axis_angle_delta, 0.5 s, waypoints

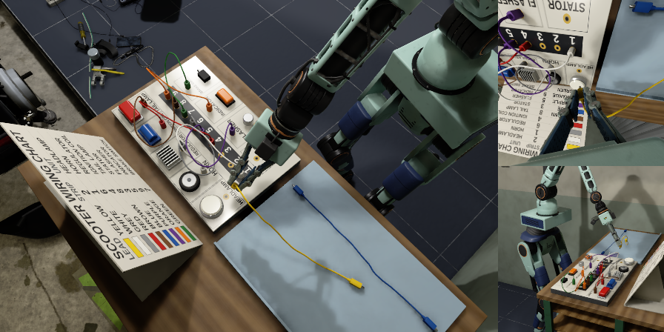R 582 -20 140, 55 0 -83, -44 85 -29, 13. Base. Camera 729 269 945, -21 -35 -91, -87 50 1

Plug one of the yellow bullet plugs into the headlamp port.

position: 1.4 -2.2 -4.8; rotation: 0.89 -0.17 -0.43 21.2; gripper: 0.0
